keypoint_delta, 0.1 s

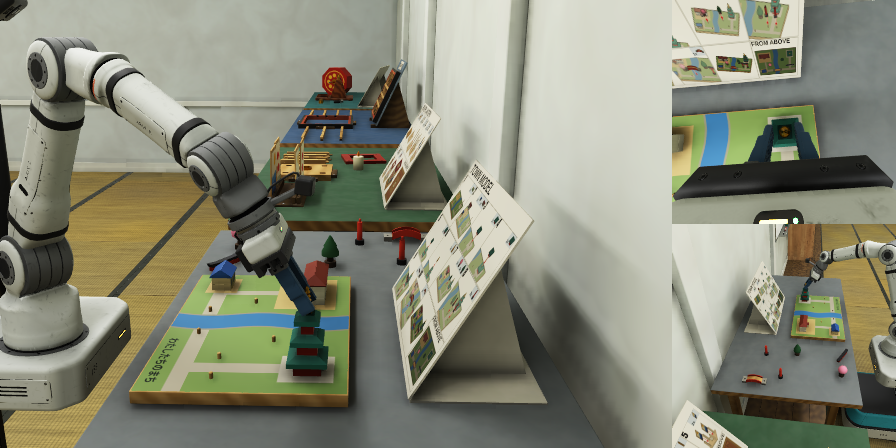R -42 365 884, 50 86 -2, -3 -1 -100, 30. Base. Camera 495, 0 28 96, 100 0 0

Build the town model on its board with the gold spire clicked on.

R499476500500500501500501501
